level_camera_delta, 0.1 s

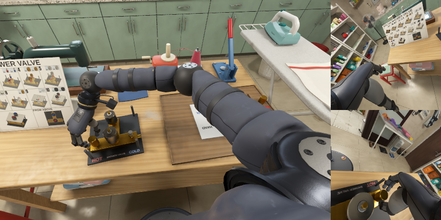R -281 515 290, 0 100 0, -56 0 -83, 33, tips 15 23 124, 24 71 125, 6 71 125, -10 40 66, -21 39 60. L -524 279 -102, 0 100 0, 65 0 -76, 96, tips 15 12 123, 21 -106 124, 4 -106 125, -13 -107 122, -28 -104 102. Base. Head -30 50. Camera 593, 0 77 64, 100 0 0

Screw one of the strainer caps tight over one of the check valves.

R499500499501446500500t500500500i500501500m500500500r500500499l500500500 L499500500t500500500 B500500500
